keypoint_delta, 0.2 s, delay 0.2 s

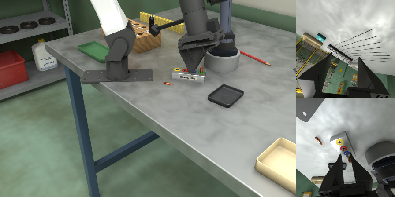R 112 344 682, 29 94 -16, 46 1 89, 24. L 546 272 426, -38 79 -48, 91 22 -35, 75. Camera 378, -1 54 84, 100 2 0

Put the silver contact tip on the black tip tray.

R501501501502500503498500495
